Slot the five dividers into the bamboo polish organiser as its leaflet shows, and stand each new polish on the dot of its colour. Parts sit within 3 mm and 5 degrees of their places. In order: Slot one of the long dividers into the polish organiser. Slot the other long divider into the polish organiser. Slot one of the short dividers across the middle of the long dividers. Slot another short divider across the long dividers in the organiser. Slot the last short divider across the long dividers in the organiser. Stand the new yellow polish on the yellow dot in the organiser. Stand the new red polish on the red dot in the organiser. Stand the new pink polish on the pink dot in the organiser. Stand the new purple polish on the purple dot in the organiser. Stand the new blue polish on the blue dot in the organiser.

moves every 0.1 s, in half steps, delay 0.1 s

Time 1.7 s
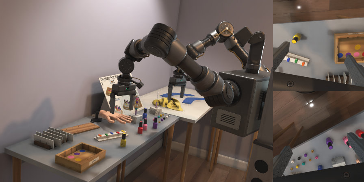C514 R568607662500600500430500429110e625504673 L493607573500600500430500429110e523518522

hold
R500496500 L500496500
R500486500e500488500 L500486500e500488500
R500474500e500472500 L500474500e500474500
R500462500e500460500 L502460499e500460500
R503452501e502454499 L502450499e502454499
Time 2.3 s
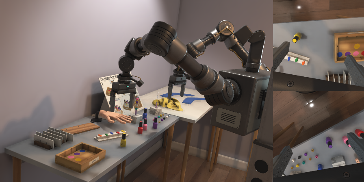C514 R568603662500600500430500429110e626499673 L492603573500600500430500429110e523513522

R502444499e504450500 L501444502e504450500
R500448500e504452500 L501450502e503452501
R500454500e500456500 L500456500e500456500
R501458502e500458500 L500458500e500458500
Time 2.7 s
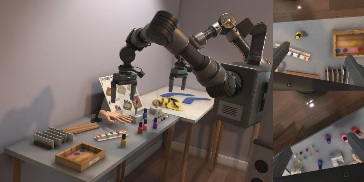C514 R568593662500600500430500429110e626490673 L493592573500600500430500429110e524503522

R500460500e498458501 L500460500e500458500
R500456500e500456500 L502456499e500456500
R500456500e500456500 L502454499e500456500
R500456500e500456500 L500454500e500456500
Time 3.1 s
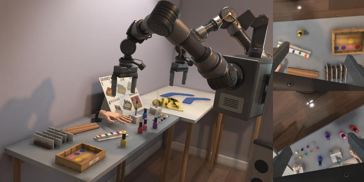C514 R568582662500600500430500429110e626481673 L493582573500600500430500429110e524494522

R500458500e500456500 L500456500e500458500
R500458500e500456500 L500458500e500458500
R501458502e500458500 L500458500e500458500
R503460501e500458500 L501460502e498458501
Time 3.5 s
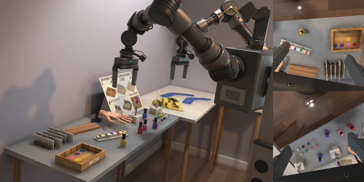C514 R568575662500600500430500429110e626472673 L493574573500600500430500429110e524485522

R502462499e497460502 L501464502e497460499
R500472500e495466503 L500472500e496466500
R500486500e497480502 L500486500e497480499
hold
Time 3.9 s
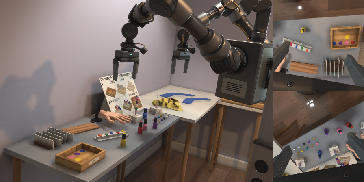C514 R568568662500600500430500429110e625465674 L493567573500600500430500429110e523479522

R500500500 L500500500
hold
hold
hold
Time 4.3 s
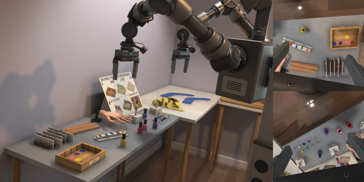C514 R568568662500600500430500429110e625465673 L492568573500600500430500429110e523479522

B500500502
B500500511
B500500527
L501500497 B500500543
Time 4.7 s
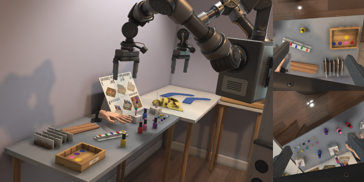C514 R567568660500600500431500427110e622465672 L493567570500600500431500427110e526479517

R498498494 L500500493 B500500556
B500500564
L501500494 B500500569
B500500567
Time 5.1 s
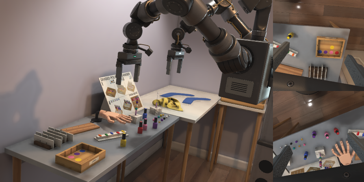C514 R555568643500600500445500417110e607465665 L498568541500600500445500417110e541479494

B500500561
B500500553
L500498504 B500500540
B500500524
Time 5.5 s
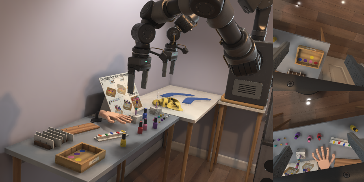C514 R547568625500600500460500408110e595465656 L509568514500600500460500408110e557479477

L499498506 B502500509
R502500506 B510500500
L497498507 B523500498
B536500499
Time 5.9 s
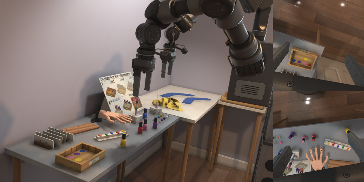C514 R544567623500600500463500407110e590465657 L509567512499600500463500407110e554479477

B547500500
B556500500
B560500500
B560500500
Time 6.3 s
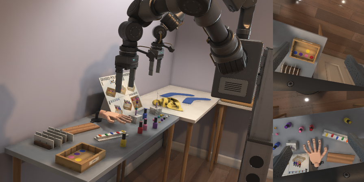C514 R523568631500600500463500407110e568465666 L488568520500600500463500407110e533479486

B556500500
B549500500
B539500500
R503498498 B525500500
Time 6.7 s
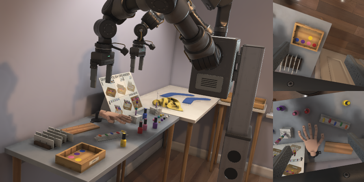C514 R501568640500600500463500407110e548465674 L466568529500600500463500407110e513479494

B511500500
B502500495
B499500486
B499500474
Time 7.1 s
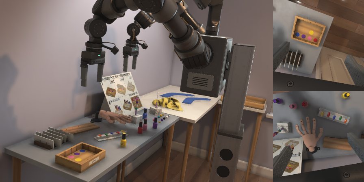C514 R498568642500600500462500407110e547465676 L462567531500600500462500407110e509479497

B500500463
L494502509 B500500453
R499502506 B500500445
L502498503 B500500438
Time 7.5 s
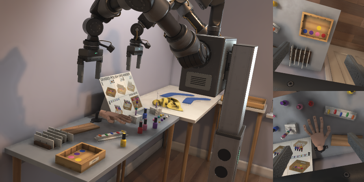C514 R503568655500600500451500413110e557465683 L453568550500600500451500413110e495479511

B500500431
R503498501 B500500425
B500500423
L499500503 B500500422
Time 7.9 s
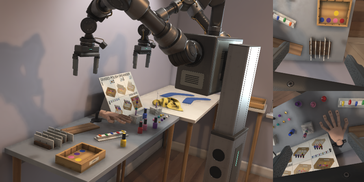C514 R516568676500600500434500425110e575465692 L446567583500600500434500425110e477478538

R501500502 B500500422
B500500423
B500500427
B500500432
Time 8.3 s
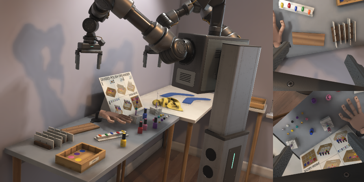C514 R535568695500600500418500443110e596465697 L445567622500600500418500443110e465478570

B500500437
B500500445
B500500454
L501500497 B500500465
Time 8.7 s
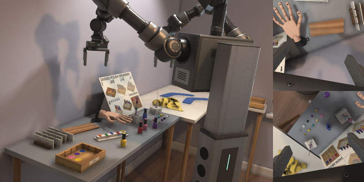C514 R553568707500600500409500458110e612465697 L450567651500600500409500458110e461478594

R498498497 L500500496 B500500474
B500500485
R496500498 L497500495
L498500497
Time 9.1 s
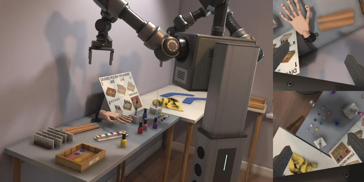C514 R560568710500600500406500465110e616465697 L454567661500600500406500465110e460479602

hold
hold
hold
R510500512500504500500 L497508492500494500460
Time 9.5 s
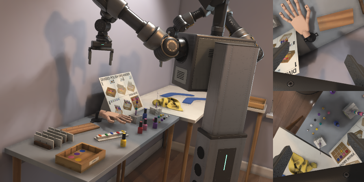C514 R559568710500600500407500464110e616465697 L453567660500600500407500465110e460479601

R519500526500508500500 L493520481500488500460
R530500540500512500500 L485536465500484500460
R539500551500516500500 L477548453500482500460
R551500562500518500500 L473560442500480500460
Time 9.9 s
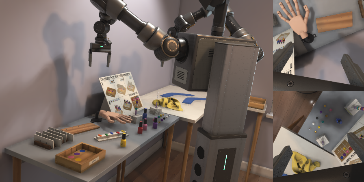C514 R563568716500600500404500471110e621465701 L451573655500600500410500456080e457484595

R557498568500520500500 L471568436500480500460
R557498563500520500500 L469574429500478500465
R549500552500518500500 L468574430498478501500e482560442
R538500538500514500500 L468572430498480501500e491548449
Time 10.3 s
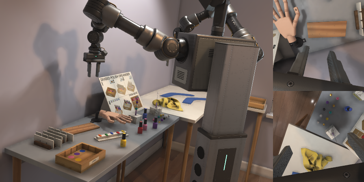C514 R574568729500600500401500484110e629466707 L445587642501600500418501443024e452498583

R529500527500510500500e529510524 L467574429498480501500e495552447
R516500514e519510519 L468574430500480500500e496554448
L468576430500478500500e500542455
L468574430499480503500
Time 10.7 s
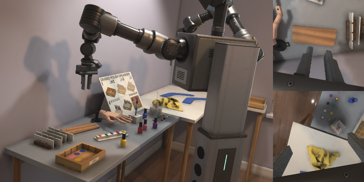C514 R580568734499600499401499490110e634467710 L438603628501600500427501432024e451508573

L468576430498480501500
L469574432498480501500
L470574434498480501500
L470578434501478502500
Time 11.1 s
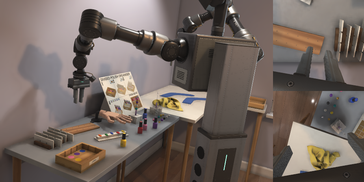C514 R579568733500600500401500490110e633467710 L431618614500600500437500422024e451512569

L471578436501478502500
L475570445500482500500
L479560456500484500500
L489548471498486501500
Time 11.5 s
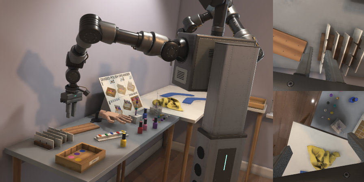C514 R579568733500600500401500490110e633467710 L425635601501600500450501413024e450518569

R503500501 L494536483498490501500
L497520492500494500500
hold
hold
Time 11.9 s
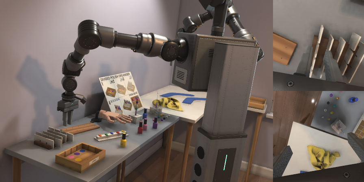C514 R580568734500600500401500490110e633467710 L424640598501600500455500411024e450522569

hold
hold
hold
L501498502
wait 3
L488508507
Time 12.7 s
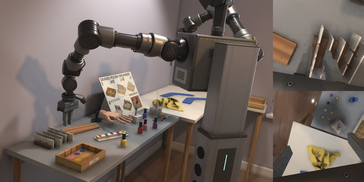C514 R580568733500600500401500490110e633467710 L424640598501600500455500411024e450522569

L472516515
L457530522
L455540522499502503500
L469550515
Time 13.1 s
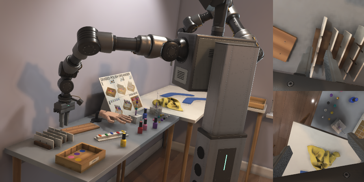C514 R580568733500600500401500490110e633467710 L417646602500600500454500411024e449534570

L487550506
L498544501
L500534500
L500518500
